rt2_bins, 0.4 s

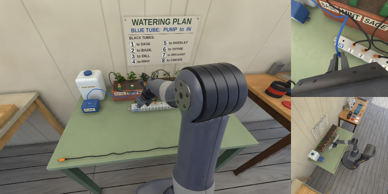R 537 132 93, 34 33 -88, 70 -72 0, 11. Base. Head -6 41. Camera 24 145 609, 75 -7 -66, -10 -100 0

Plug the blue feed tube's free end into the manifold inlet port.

0 152 136 120 162 92 114 254 128 128 128 128 128
